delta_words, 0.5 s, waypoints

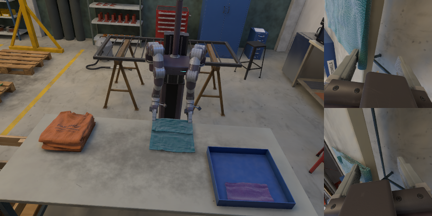R -12 1149 1414, -3 64 -77, 3 77 64, 82. L 284 1149 1403, -4 64 -77, 3 77 64, 82. Base. Camera 1952, 3 58 81, 100 -5 0

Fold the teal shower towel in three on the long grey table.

R right 2 up 13 near 4 tipaway 0 close 20 L up 13 near 4 tipaway 0 close 20 B499500500
